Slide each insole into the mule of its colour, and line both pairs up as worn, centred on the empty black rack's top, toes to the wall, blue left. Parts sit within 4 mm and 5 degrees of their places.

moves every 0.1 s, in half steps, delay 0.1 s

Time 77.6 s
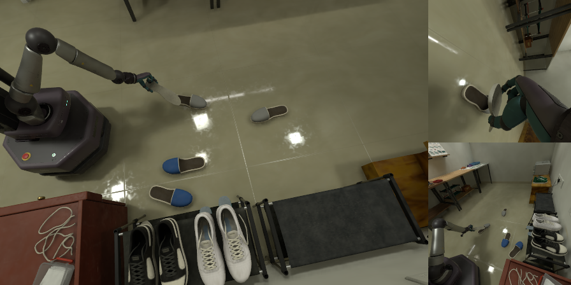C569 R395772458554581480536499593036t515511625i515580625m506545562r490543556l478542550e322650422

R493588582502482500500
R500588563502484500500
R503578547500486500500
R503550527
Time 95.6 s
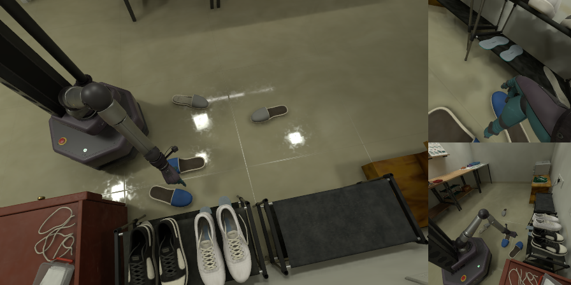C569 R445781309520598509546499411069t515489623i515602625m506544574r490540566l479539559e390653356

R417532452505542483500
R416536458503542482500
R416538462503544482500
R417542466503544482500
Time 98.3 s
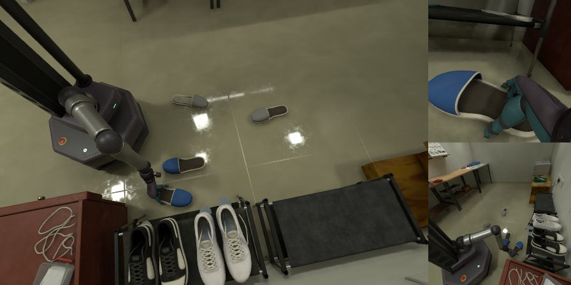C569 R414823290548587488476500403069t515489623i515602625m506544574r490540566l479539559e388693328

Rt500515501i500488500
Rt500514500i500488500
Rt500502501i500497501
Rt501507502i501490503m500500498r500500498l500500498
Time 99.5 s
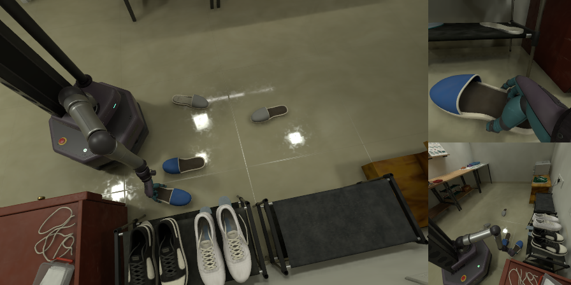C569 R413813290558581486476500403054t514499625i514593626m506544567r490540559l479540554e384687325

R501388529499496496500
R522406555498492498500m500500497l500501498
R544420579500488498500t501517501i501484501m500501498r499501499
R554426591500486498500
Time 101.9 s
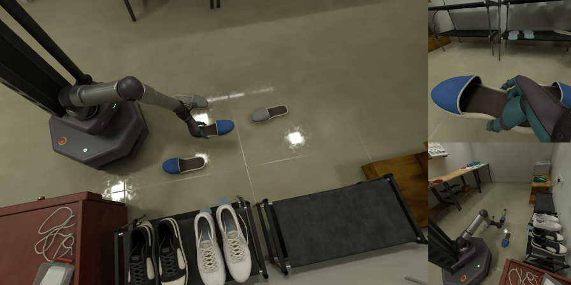C569 R482793386561578510516500401054t514500625i514592626m506546563r490543556l478542551e409675381

R540528538
R519514518
hold
hold
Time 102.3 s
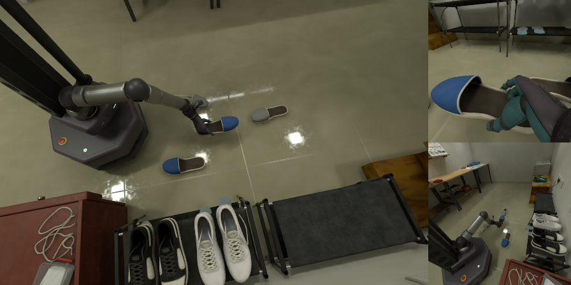C569 R488798392561578512520500402054t514500625i514592626m506546563r490543556l478542551e412685386

hold
hold
hold
hold
R498496498
Rt503516501
hold
R500496500
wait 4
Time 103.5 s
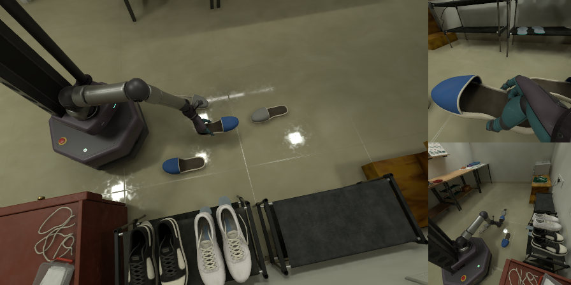C569 R488798392561578512520500402054t515500625i514592626m506546563r490543556l478542551e412684386

hold
R506532503500502500500
R511566506
R513594506
R509594506
R506582503
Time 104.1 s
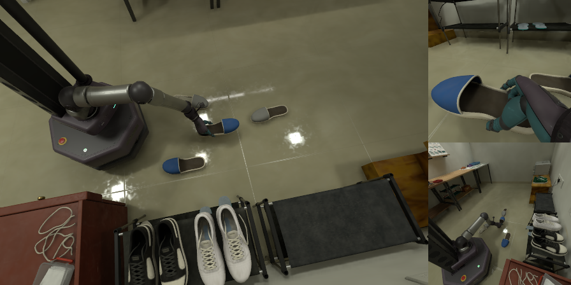C569 R490807393561578512519500402054t515500625i514592626m506546563r490543556l478542551e413693388

R502566500
R500548500
R500534500500500500500t501512501i501488501
R498518500t500504500i500496500
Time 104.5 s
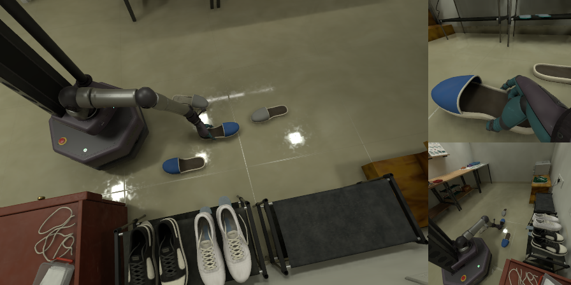C569 R491820393561578512519500402054t515500625i514592626m506546563r490543556l478542551e414706390

R500506500t500499500i500501500
Rt500497500i500503500
Rt501496500i500504500
Rt501494499i500507499m500499505r500498503l501498503
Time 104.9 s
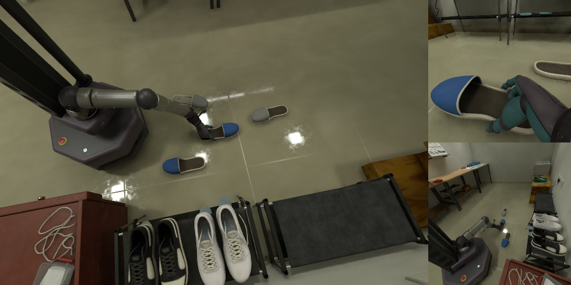C569 R491822393561579511519500402058t514497625i514595626m506546563r490543556l478542551e414709390

Rt501494499i501506499m500498507r500497504l500499503
Rt500496499i501504499m500498507r500499505l500498506
Rm500500506r500499503
Ri500501500m500500505l500499504
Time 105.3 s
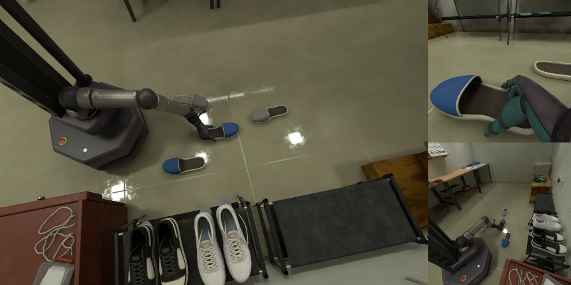C569 R491822393561578512519500402067t515490624i515602625m506543569r490541560l478540554e414708390

Rr500500502l501500504
Ri500502499r500500502l501500505
Rr500500502l501500505
Rr500500502
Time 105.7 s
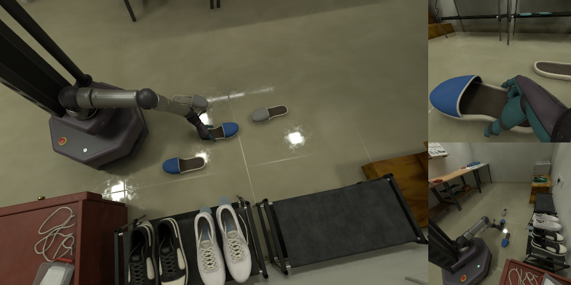C569 R491822393561579511519500402068t515490624i515603625m506543574r490540563l479539560e414708390

Rr500500502l500500502
hold
hold
Rl500500499
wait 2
Rl500500499
Rl500500499
Rl500500498
hold
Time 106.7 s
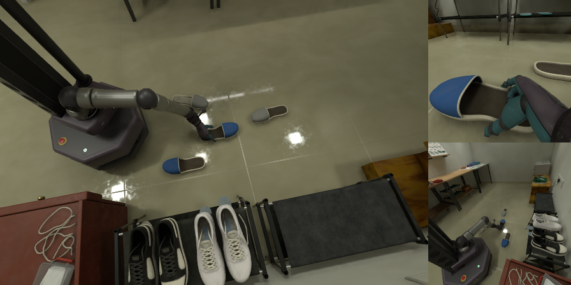C569 R491822393561579511519500402068t515490624i515604624m506543574r490540566l479539560e414708390

hold
Rl500500499
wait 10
Rl500501501
hold
hold
hold
hold
Rl499500500
Rl499499500
hold
hold
hold
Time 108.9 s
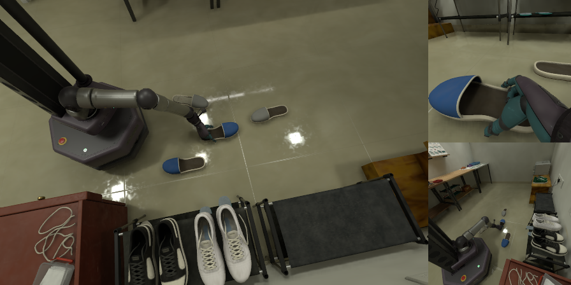C569 R491822393561579512519500402068t515490624i515604624m506543574r490540566l478539560e414708390

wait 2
Rl501500500
hold
R500496500
R500478500
R498456500l500500499
R488424498
R476402496
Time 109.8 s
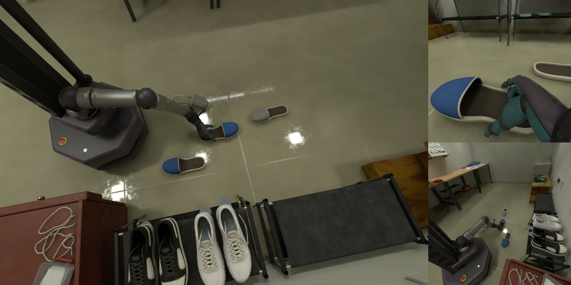C569 R491820393561578512519500402068t515490624i515604624m506543574r490540566l479539560e414706390

R463388491l500500501
R457390490l500500501
R467422492
R482458497
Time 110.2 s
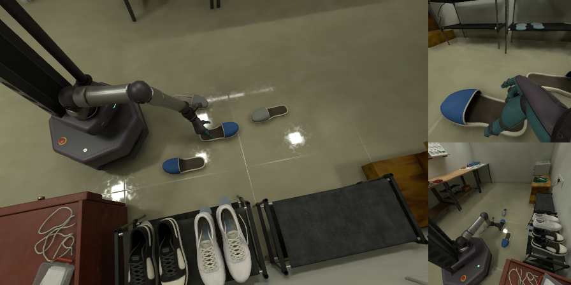C569 R485802392561578512519500402068t515490624i515604624m506543574r490540566l479539560e412687386

hold
hold
hold
hold
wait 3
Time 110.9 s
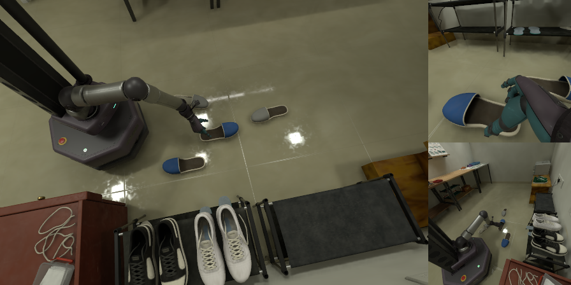C569 R483797392561578512519500402068t515490624i515604624m506543574r490540566l479539560e411682386

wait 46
B505496500
B516488500
B529479500
B539472500
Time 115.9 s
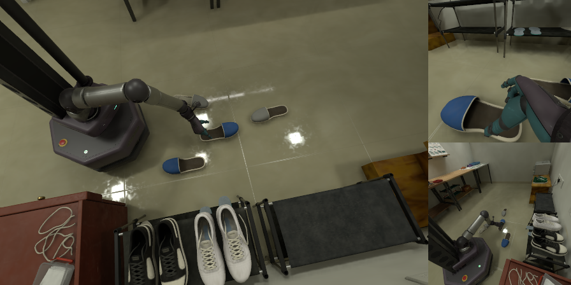C569 R486797387561578512519500402068t515490624i515604624m506543574r490540566l479539560e413682383

B542470500
B538473500
B527481500
B513491500
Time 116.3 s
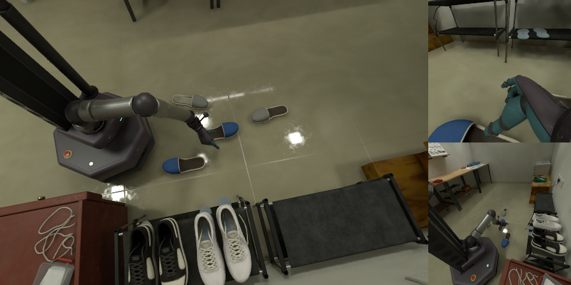C569 R497797370561578512519500402068t515490624i515604624m506543574r490540566l479539560e424682366

hold
hold
hold
hold
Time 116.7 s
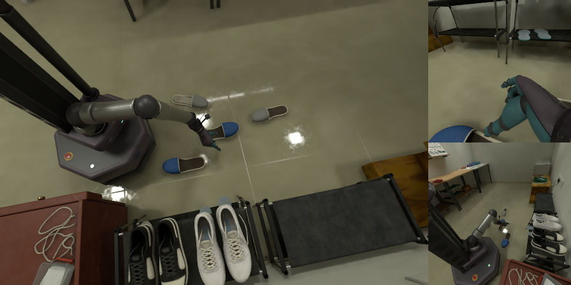C569 R498797369561578512519500402068t515490624i515604624m506543574r490540566l479539560e426682363

hold
hold
hold
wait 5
R497492483499490508500t500508501i500492502
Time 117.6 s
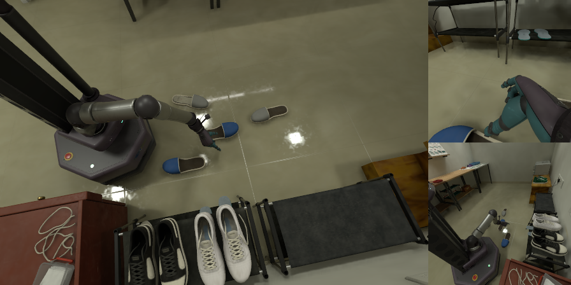C569 R498797369561578512519500402068t515490624i515604624m506543574r490540566l479539560e426682363

R494486464495480517500i500491501
R494478446493470525500
R491474439491466529500t500503501i500497501l500500499
R489470437489464528500t500509501i500491501m500500498r500500498l500501498
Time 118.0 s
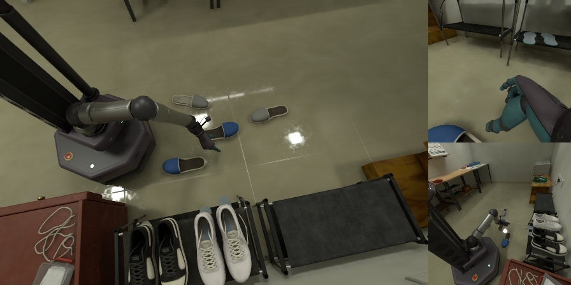C569 R497795363551585516530500405056t515498625i515595625m506543574r490540566l479539560e425678359

R488470435487464528500t500502500i500496500m500501500r499500500l501500500
R488470435487464528500t500506500i500492500m500500499r500500499l501500499
R488468435485464528500t500496499i500506499m500500501r500500501l500500501
R488468435483464527500
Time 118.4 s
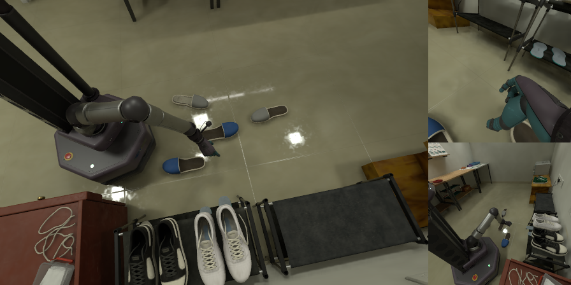C569 R494791352532593518550500413047t515504625i515587626m506544573r490540565l479539559e421669352

R486466434481462527500m500500501l500500501
R486466432479464525500
R485466430480464523500
R485468430478464522500
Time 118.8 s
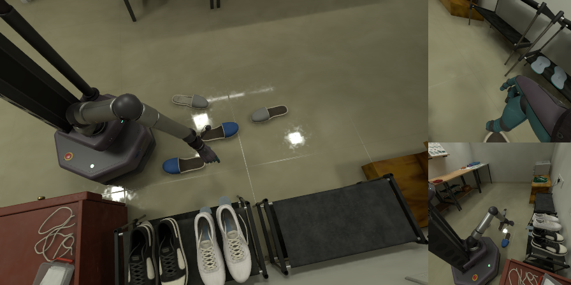C569 R491786340514598512568500426054t515500624i515594625m506544574r490540566l479539560e417662350

R485468430476462522500
R485468430474462520500
R483468426474464518500
R483470426472464517500
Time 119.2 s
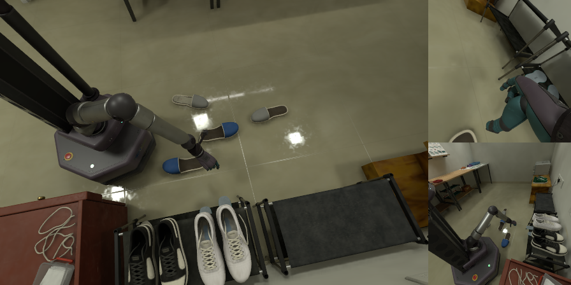C569 R488781327500600499582500443054t515500624i515594625m506544574r490540566l479539560e414657348

R482470423471464515500
R484472424471464515500
R482474419471464513500
R485476418470464511500
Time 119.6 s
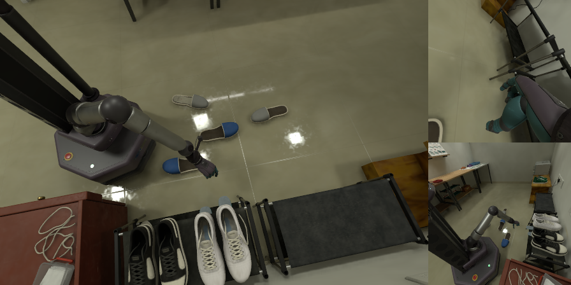C569 R485776314492598482592500462054t515500624i515594625m506544574r490540566l479539560e410654344

R483478416470464509500
R483480416468464506500
R484484414468464506500
R486486410469464504500
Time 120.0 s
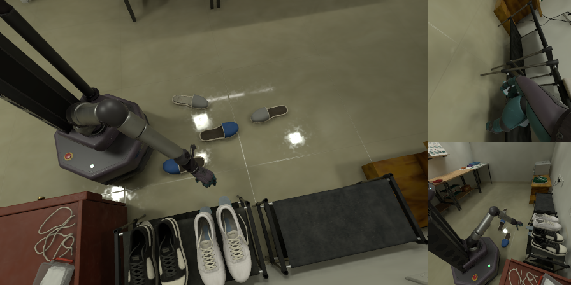C569 R482772298493592462598500483054t515500624i515594625m506544574r490540566l479539560e408653340

R489490408469464502500
R489492404468462498500
R491494405468464496500
R492496411472468497500e437538391
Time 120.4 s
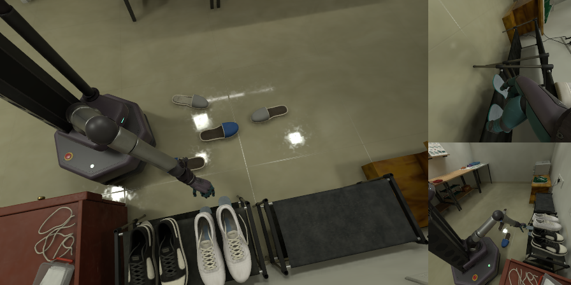C569 R481770282502584445600500504054t515500624i515594625m506544574r490540566l479539560e401655324

R493498426476472496500e445538411
R495500452484482497500e462530440
R498498477
hold
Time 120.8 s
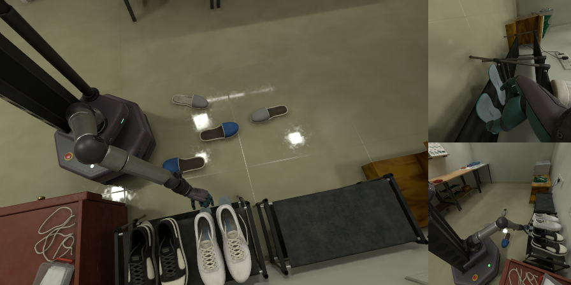C569 R480770270512576436598500519054t515500624i515594625m506544574r490540566l479539560e392661309

R500498498
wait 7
R500498502
hold
hold
R500498502
hold
hold
R504512478494500499500
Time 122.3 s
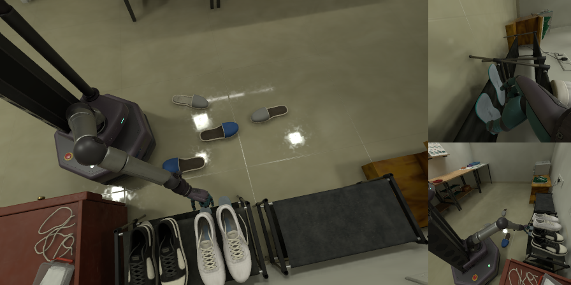C569 R480770270513575436598500519054t515500624i515594625m506544574r490540566l479539560e391661308

R508526457490498498500
R509538439484498497500
R512538435485498495500
R513542429
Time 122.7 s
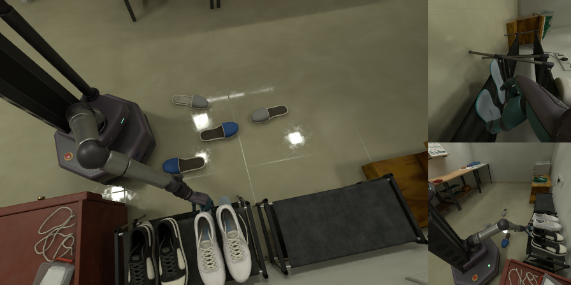C569 R481773264513572432598500520054t515500624i515594625m506544574r490540566l479539560e392667305

R514544427
R510540445498500500500
R506530469
R502516488
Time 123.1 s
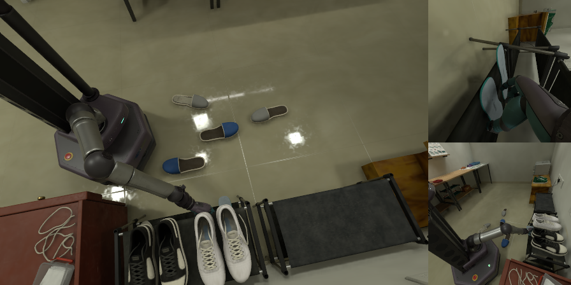C569 R484781252515569429598500520054t515500624i515594625m506544574r490540566l479539560e392678299

hold
hold
Rt501506500i500493500
Rt502512500i501487500
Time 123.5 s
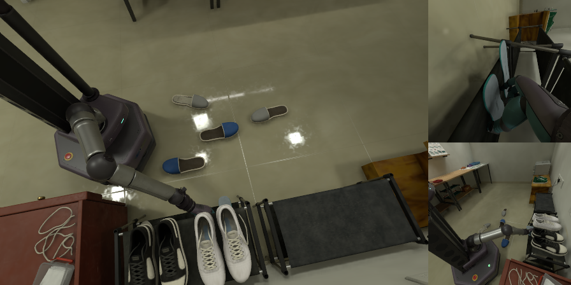C569 R484782250515568429598500520055t514499624i514595625m506544574r490540566l479539560e392680299

Rt502513500i501487500
Rt502502500i501497500
R497504506t502505500i501494500m500500498r500500498l500500498
R494502523508500501500m500500497r500500497
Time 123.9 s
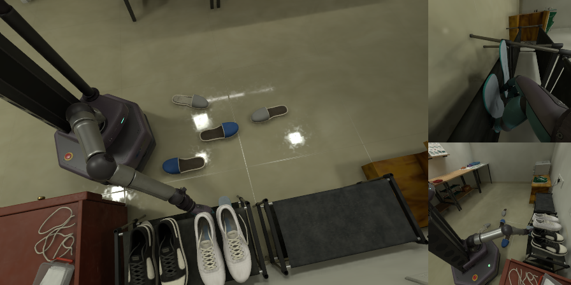C569 R484782250515568428598500520041t513508624i514585625m506544574r490540566l479539560e392681299

R488502544514500503500m500500497l501500497
R484500562520500504500t503505500i502494500m500500497r500500497
R485500568521500506500
R485500568523500506500m500500498r500501498l500501498
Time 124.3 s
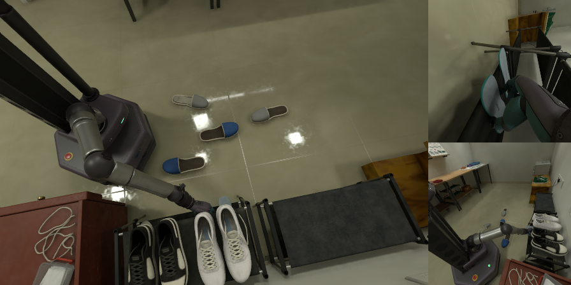C569 R483782257514573433598499520037t512511624i514582625m506544570r490540562l479539556e392678299

R486500565521500506500t502503500i501497500l500501499
R489502549517500505500t500501500i500499500m500500501r500500501l500500501
Rt500498500i500501500m500500501l500499501
Rt500496500i500504500
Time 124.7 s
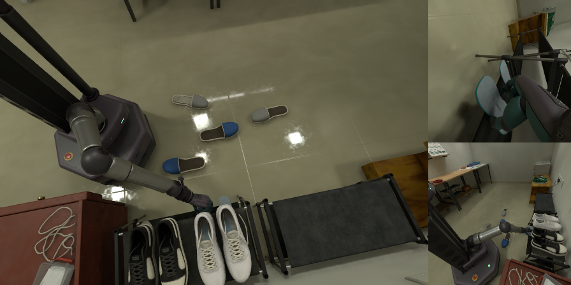C569 R481782266512580442598500520037t512511624i514582625m506544570r490541562l479540556e392672302

R497504508502498500500t501494500i501506500
Rt502489500i502512500m500500502r500500502l500500502
Rt503489500i502513500m500500503
Rt504490500i503511500m500500503r500500502
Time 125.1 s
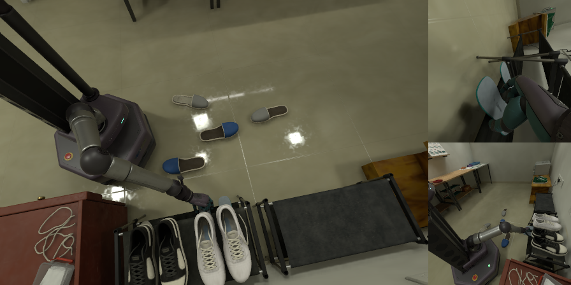C569 R481782267512581442598499520050t512502624i513590625m506544571r490540564l478539557e392672302

Rt505494500m500500502r500500502l501500502
R498502502t505497500
Rt503504501i501496501m500500501
Rt502507501i500492501m500500498r500500498l500500498
R497502506t501508501m500500497r500500497
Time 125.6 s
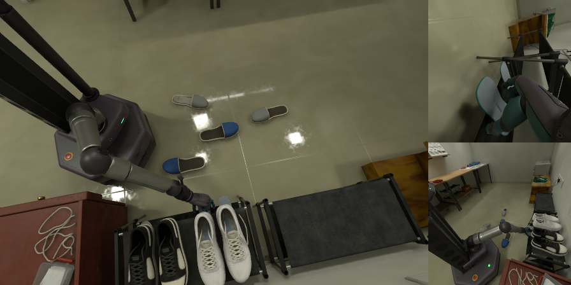C569 R481782267512581442598500521060t514496624i515597625m506544574r490540566l479539560e392672302

R494502521m500500497l500500497e496496499
R493500539502500500500t502505501i501495501m500500497r500500497
R493504539
R495508529r499501499l500501499
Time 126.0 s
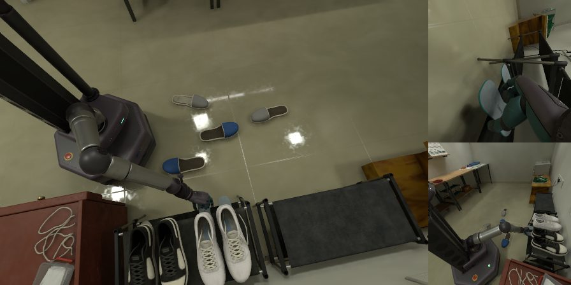C569 R480782271512581443598500521049t514503625i515590626m506544570r490540562l479539556e391671302

Rt501498499i500504499m500500505r500500502l500500502
Rt500497499r500499503l500499503
Rr500499503
Ri500501500r500500502l500500502
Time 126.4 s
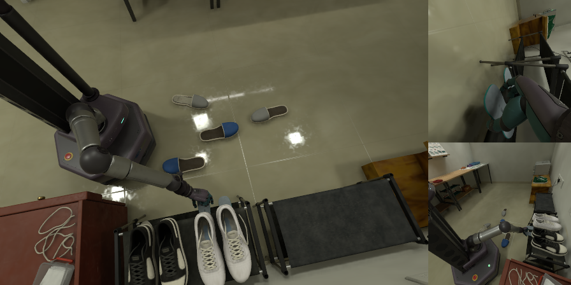C569 R479783273512581443598500521052t515501624i515593625m506544574r490540564l478539558e392671302

hold
Rr500501501
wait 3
R499500494500500498500
R498500489t500507500i500493500
R498500487500498498500t500513500i500487500
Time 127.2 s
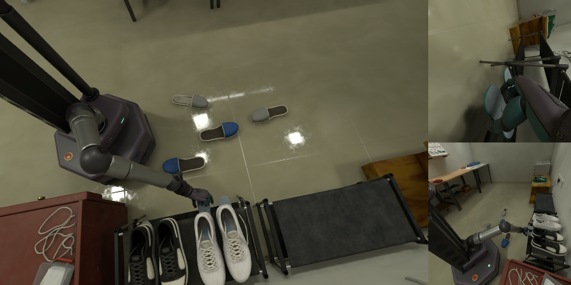C569 R480783273512581443598500521053t515501624i515593625m506544574r490541566l478539560e391671302

Rt500513500i500487500
Rt500506500i500493500
Rl501500499
Rt501510500i501489500m500500497r500500497l501500497
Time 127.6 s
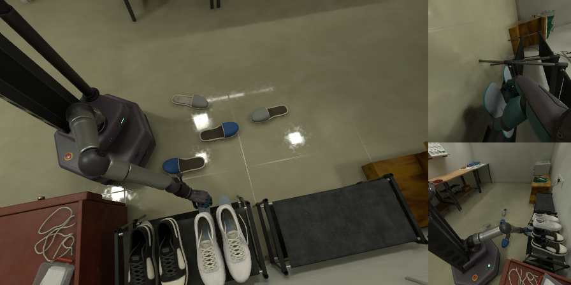C569 R479783272513581444598499521041t515508624i515585625m506544574r490541566l478539560e390672300

R500498502t501515499i501485499
R496494509m500500497r500500497l501500497
R494486521t501516499i501485499m500500497r500500497l501500497
R488468553m500500497
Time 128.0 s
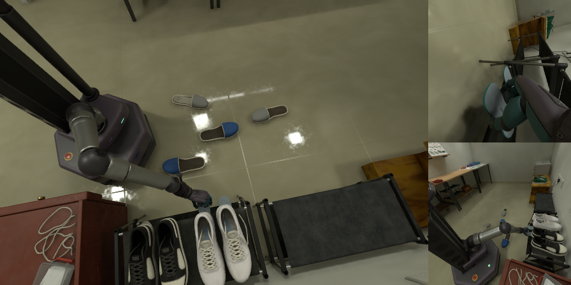C569 R479783272513581444598499521040t515509624i515584625m506544571r490540563l479539556e390672300

R483454582m500500497r500500497l500500498
R481450592m500500497r500500497l500500498
R481456580
R483460568m500500497r500501498l500501498e503450539
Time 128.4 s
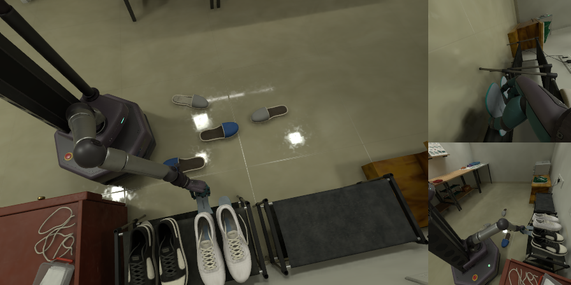C569 R477776285514581444598498522040t515509624i515584625m506544567r491540559l479539553e390663306

R484462564e501454539
R486460563m500500497r499501498e499456538
R486460563e500456543
R487460561t500516499m500501498r499501499l500501499e498456544
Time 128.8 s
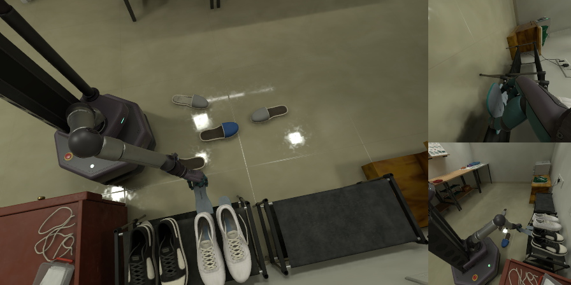C569 R474770296514581444598499521040t515509624i515584625m506544564r490541557l479540552e390654313

R484458562e497456546
R481452578e495448558
R479446590r500502499l500501500e494444566
R485458570e494458554
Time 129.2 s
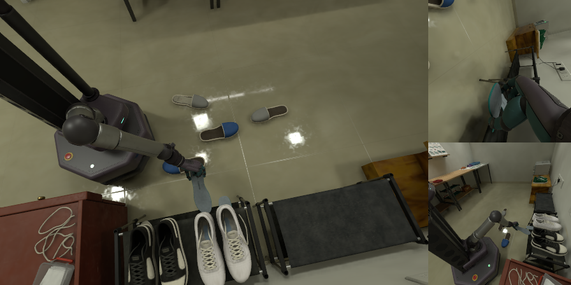C569 R471762308514581444598498522041t515509624i515584625m506545562r490542556l478541551e390646321

R491478537e496478530
Re500494510
hold
hold
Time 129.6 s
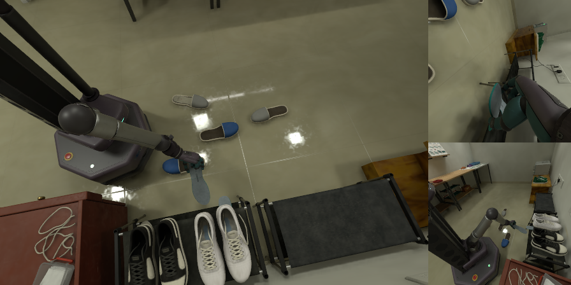C569 R470758315513581443598499521041t515509624i515584625m506545562r490543556l478542551e389641327

B499502500
B499511500
B498526500
B496542500
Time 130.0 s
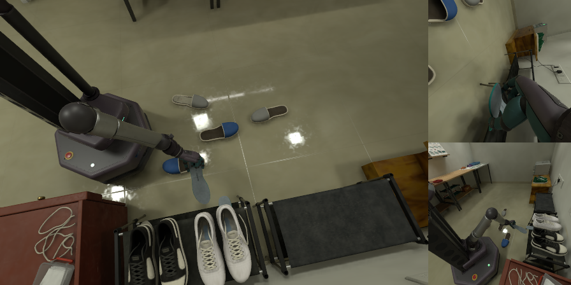C569 R470758317514582444598499521041t515509624i515584625m506545562r490543556l478542551e389641329

B495551500
B495551500
B496544500
B498530500
